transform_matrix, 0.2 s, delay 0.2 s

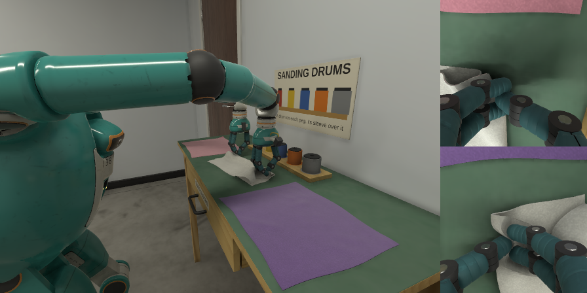R 619 -115 884, -1 0 -100, -100 0 1, 0, tips 0 -10 143, 12 2 146, -12 3 145. L 632 105 884, 0 -1 -100, 100 0 0, 0, tips 0 -8 140, 12 -10 145, -12 -10 144. Base. Camera 276 -668 1160, 31 91 -28, 94 -33 -5
right matrix: 0.003 -1.000 -0.007 0.619 -1.000 -0.003 -0.004 -0.115 0.004 0.007 -1.000 0.884; gripper: 0.000; thumb: 0.000 -0.010 0.143; index: 0.012 0.002 0.146; middle: -0.012 0.003 0.145
left matrix: -0.004 1.000 0.003 0.632 1.000 0.004 -0.006 0.105 -0.006 0.003 -1.000 0.884; gripper: 0.000; thumb: 0.000 -0.008 0.140; index: 0.012 -0.010 0.145; middle: -0.012 -0.010 0.144
base: 0.000 0.000 0.000

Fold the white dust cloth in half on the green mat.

right thumb: 0.000 0.004 0.136; index: 0.012 -0.012 0.139; middle: -0.012 -0.007 0.140
left matrix: -0.004 1.000 -0.022 0.623 1.000 0.004 -0.007 0.104 -0.006 -0.022 -1.000 0.893; gripper: 0.042; thumb: 0.000 0.030 0.146; index: 0.012 -0.030 0.147; middle: -0.012 -0.030 0.147
